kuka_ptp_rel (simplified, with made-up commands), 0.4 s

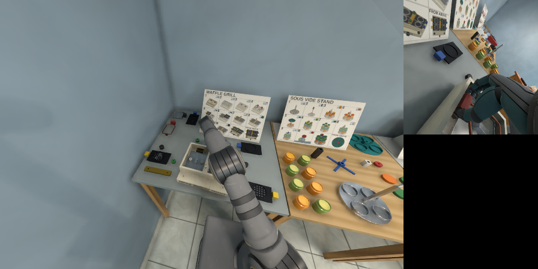R joints -45 55 -26 64 -9 86 121, 501 155 79, -6 0 -100, -8 -100 0, 31, tips 13 16 105, 20 59 105, 5 59 106. Torso joints 580. Base. Camera 19 177 694, 69 15 -71, 21 -98 0

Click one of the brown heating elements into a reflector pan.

PTP_REL {A1 -0.09, A2 -0.48, A3 -0.01, A4 1.29, A5 0.16, A6 -1.38, A7 0.30}
GRIP(16.1)
